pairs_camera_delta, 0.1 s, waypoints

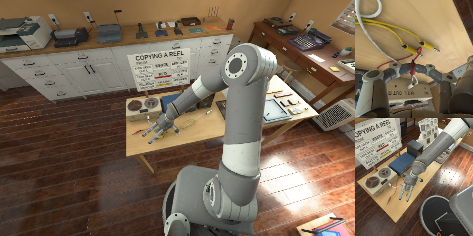R -119 75 886, -40 44 81, -64 50 -58, 5, tips 0 -17 157, 30 126 155, 0 11 160, -30 126 155. Camera 811, 0 -57 -82

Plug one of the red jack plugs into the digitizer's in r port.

position x=+13 y=-6 z=+3 rotation rx=-1.4 ry=+2.9 rz=+6.8 grip=-5 thumb thumb_x=+0 thumb_y=+16 thumb_z=-9 index index_x=+0 index_y=+1 index_z=-1 middle middle_x=+0 middle_y=-26 middle_z=-18 ring ring_x=+0 ring_y=+0 ring_z=+0
